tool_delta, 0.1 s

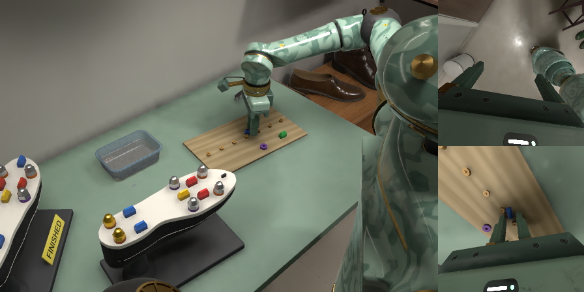R 108 759 953, 0 100 -1, -18 1 98, 22. L 42 487 -127, 0 100 0, 23 0 97, 110. Base. Camera 787, 1 66 75, 100 -2 0

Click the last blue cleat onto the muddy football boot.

R500499506500500500500 L500500500 B500500500
